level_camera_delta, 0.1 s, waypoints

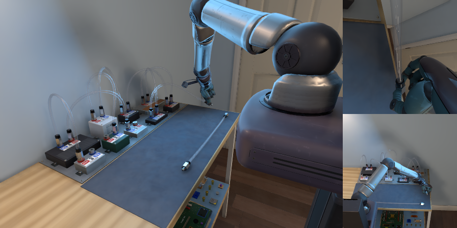R 199 418 1058, 38 91 -15, -3 17 98, 5, tips 20 32 108, 18 60 108, 6 44 63, -10 42 56, -22 42 51. Base. Camera 451, -1 40 91, 100 3 0

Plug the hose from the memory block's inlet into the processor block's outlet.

R493495418501512499495t501526481i505476483m500500500r500500500l500500500 B500500500
